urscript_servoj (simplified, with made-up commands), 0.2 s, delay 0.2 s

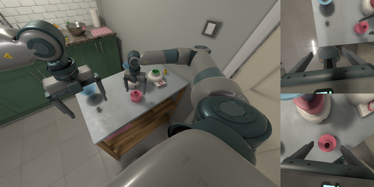R joints 75 59 -82 118 -99 89 -71, 520 -327 83, 0 0 -100, -78 -62 0, 116. L joints 101 14 -82 117 -76 94 -75, 434 -26 270, 0 0 -100, 0 -100 0, 128. Torso joints 717. Base. Camera 117 -51 619, 51 -41 -76, -62 -79 0
right: servoj([1.3162, 1.0381, -1.4353, 2.0540, -1.7276, 1.5564, -1.2345])
right: rq_move(23)
left: servoj([1.7632, 0.2358, -1.4347, 2.0460, -1.3233, 1.6445, -1.3092])
left: rq_move(0)
set_torso([0.717])
set_base([0.000, 0.000, 0.0000])

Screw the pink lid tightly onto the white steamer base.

right: servoj([1.2983, 1.0366, -1.4418, 2.0472, -1.7454, 1.5396, -1.2381])
set_base([0.000, 0.000, 0.0003])
